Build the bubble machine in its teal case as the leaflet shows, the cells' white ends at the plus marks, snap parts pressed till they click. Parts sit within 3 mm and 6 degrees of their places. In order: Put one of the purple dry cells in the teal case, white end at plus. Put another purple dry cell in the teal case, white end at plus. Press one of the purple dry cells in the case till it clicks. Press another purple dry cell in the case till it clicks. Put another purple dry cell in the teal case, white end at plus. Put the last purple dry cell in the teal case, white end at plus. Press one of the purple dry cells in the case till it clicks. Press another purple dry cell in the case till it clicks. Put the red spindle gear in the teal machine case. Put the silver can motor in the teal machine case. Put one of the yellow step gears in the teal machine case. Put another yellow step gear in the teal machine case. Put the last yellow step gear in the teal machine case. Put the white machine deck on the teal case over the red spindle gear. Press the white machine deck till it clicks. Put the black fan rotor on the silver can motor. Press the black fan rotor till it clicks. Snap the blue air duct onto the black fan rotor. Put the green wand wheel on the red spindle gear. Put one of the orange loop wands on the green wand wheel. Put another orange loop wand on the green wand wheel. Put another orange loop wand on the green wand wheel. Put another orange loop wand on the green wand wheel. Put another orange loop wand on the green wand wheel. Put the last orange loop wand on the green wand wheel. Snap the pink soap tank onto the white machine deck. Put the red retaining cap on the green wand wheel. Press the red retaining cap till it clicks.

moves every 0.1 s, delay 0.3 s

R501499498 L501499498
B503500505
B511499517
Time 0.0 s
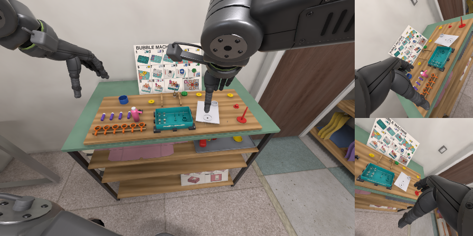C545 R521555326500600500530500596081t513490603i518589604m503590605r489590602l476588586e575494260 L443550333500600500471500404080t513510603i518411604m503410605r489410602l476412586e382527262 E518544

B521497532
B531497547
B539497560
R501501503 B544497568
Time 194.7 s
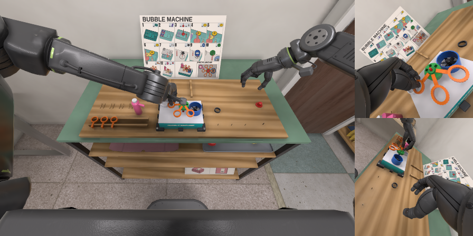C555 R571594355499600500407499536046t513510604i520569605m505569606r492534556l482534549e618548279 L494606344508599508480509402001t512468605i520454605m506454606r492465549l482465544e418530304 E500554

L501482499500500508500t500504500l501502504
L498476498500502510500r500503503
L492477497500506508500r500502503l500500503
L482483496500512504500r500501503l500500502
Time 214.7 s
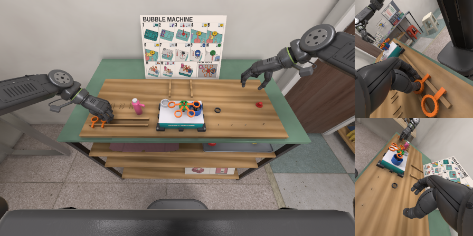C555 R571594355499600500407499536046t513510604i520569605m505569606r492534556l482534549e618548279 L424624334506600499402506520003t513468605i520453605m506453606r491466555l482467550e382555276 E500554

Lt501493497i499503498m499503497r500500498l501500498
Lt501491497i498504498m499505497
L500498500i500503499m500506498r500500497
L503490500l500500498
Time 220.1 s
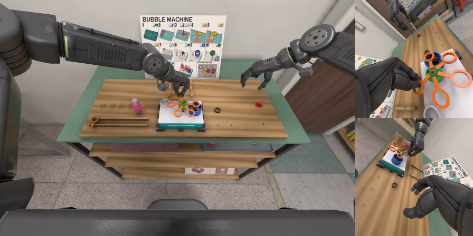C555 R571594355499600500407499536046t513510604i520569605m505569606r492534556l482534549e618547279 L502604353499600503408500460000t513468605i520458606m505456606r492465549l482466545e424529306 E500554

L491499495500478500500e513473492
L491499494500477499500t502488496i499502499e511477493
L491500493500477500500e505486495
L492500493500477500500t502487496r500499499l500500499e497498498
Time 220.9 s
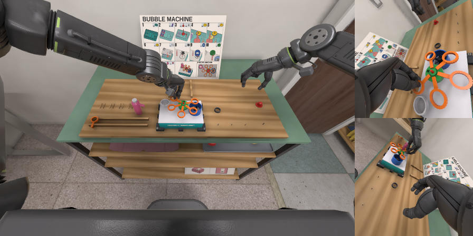C555 R571593355499600500407499536046t513510604i520569605m505569606r492534556l482534549e618547279 L498604350498600501435500424000t513467605i520457606m505456606r492465549l482466545e426520303 E500554

L494499492501477500500
L494499491500477500500
L495499491500477500500t502488496
L495499490500477500500t501490497m500504498
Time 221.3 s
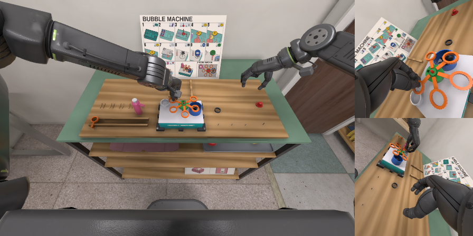C555 R571593355499600500407499536046t513510604i520569605m505569606r492534556l482534549e618547279 L496604348498600501455500411000t513467605i520457606m505456606r492464549l482466544e423523304 E500554

L496499491500478500500m500505498r500500501
L497500493500484500500l501500501
hold
hold
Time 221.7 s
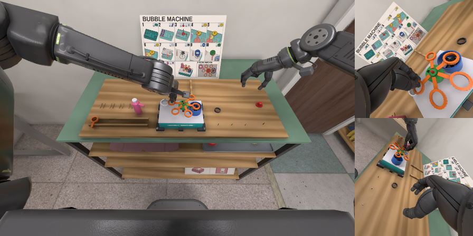C555 R571593355499600500407499536046t513510604i520569605m505569606r492534556l482534549e618547279 L494604345498600501483500401000t512467605i520457606m506456606r492464549l482466544e426524305 E500554

L499499498
hold
hold
L498502499500500494500t501495499i500501500m500502499e493503499
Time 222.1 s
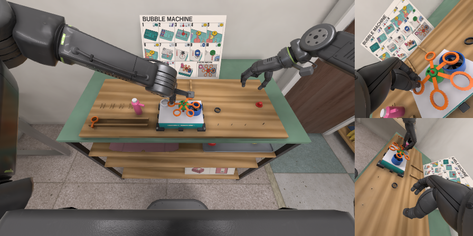C555 R571593355499600500407499536046t513510604i520569605m505569606r492534556l482534549e618547279 L494604344498600501490500400000t512468606i520458606m506456606r492464550l482466545e427524305 E500554

L497504499500500489500t500499500i500499500m500500501
L497504499500500490500t500501500m500499500
Lt500501500i500498501m500498500
Lt500502499i500497501m500498499
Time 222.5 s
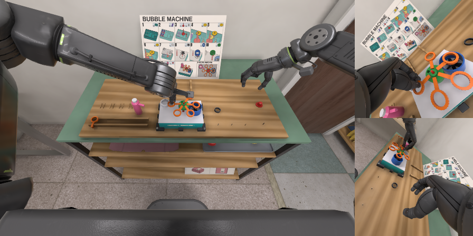C555 R571593355499600500407499536046t513510604i520569605m505569606r492534556l482534549e618547279 L494604344503600501490501400000t512469606i520457606m506455607r492464550l482466545e425525305 E500554

L500498499i500496501m500497500
L500488499500500505500t500506499i499490500m500493499r500500502l500500501
L499479499500501510500t500504499i500490500l500500502
L494476498500504510500t500502500m499496499l500500502
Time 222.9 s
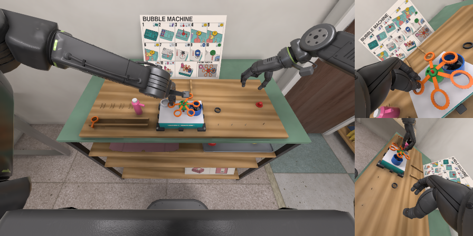C555 R571593355499600500407499536046t513510604i520569605m505569606r492534556l482534549e618547279 L494605344508600500491501400004t512471605i520455606m506453606r492464550l482466545e423526305 E500554

L486480497501508506500i501499499m499499500r500500502
L474485495501514502500l500500501
L464490495501519500500i500502499m500501500l500500501
L458493494501522500500r500500501l500500501e445509475
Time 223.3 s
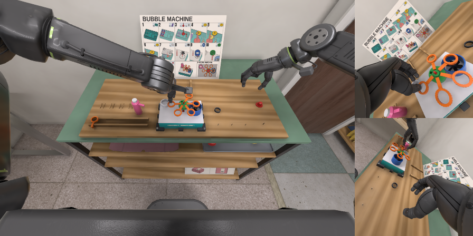C555 R571593355499600500407499536046t513510604i520569605m505569606r492534556l482534549e617547279 L492599344499600501487500401015t512474605i520446606m505447606r492464552l482466547e423521302 E500554

L456496494500523499500l500500501e443516472
L456499494500524499500t500499499e443524470
L456502494501524499500r500501501e445531468
L456506494501524500500l500501501e451534468
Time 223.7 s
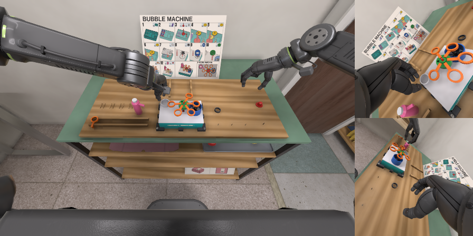C555 R571593355499600500407499536046t513510604i520569605m505569606r492534556l482534549e618547279 L480596343499600502465501406013t512474605i520448605m505448606r492464553l482466548e407522295 E500554

L456508494501524500500e457534467
L456510495500524500500r500501501e464532468
L457511495501525499500e470528469
L457512495501525499500
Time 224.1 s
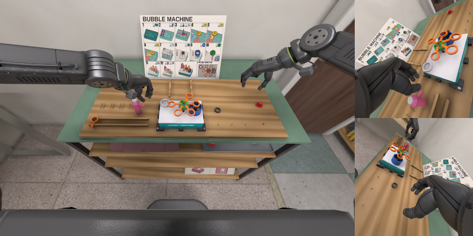C555 R571593355499600500407499536046t513510604i520569605m505569606r492534556l482534549e618547279 L466598341500600503441502420012t512473604i520448605m505448606r492465554l482467549e390533284 E500554

L457513494501525499500
L458514494500524499500
L458514495500524499500
L459515495500525500500
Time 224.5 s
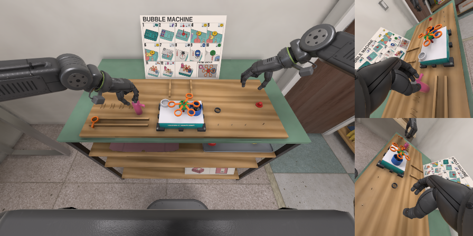C555 R571594355499600500407499536046t513510604i520569605m505569606r492534556l482534549e618548279 L452602339502600503421503439012t512473604i520448605m505448606r492466555l482467550e381542273 E500554

L459515495500525500500
L460516494500525499500
L460517494500525499500
L461518495501524499500
